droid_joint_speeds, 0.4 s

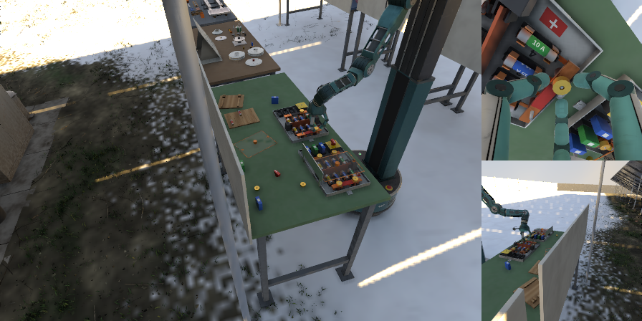R joints -21 29 59 -33 -95 -80, 516 121 910, -2 10 -99, -18 98 10, 36, tips 0 -27 152, 23 13 152, -23 13 152. Torso joints 834. Base. Camera 1143 1260 1890, -11 -72 -69, -97 24 -9

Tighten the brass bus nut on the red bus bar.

[0.02, -0.23, 0.34, 0.14, 0.70, -1.28, 0.75, 0.000, 0.000, 0.000, 0.000, 0.000, 0.000, 0.000, 0.000, 0.000, 0.000, 0.000, 0.000, 0.000]
